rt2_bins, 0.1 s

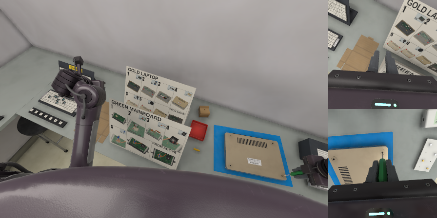R 256 -596 120, 0 0 -100, -100 8 0, 18. L 494 330 330, 56 6 -83, 10 -99 0, 14. Base. Camera 122 5 813, 52 5 -85, 9 -100 0

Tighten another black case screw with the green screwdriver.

0 128 127 128 127 128 128 255 128 128 128 128 128 128 222 128 128 128
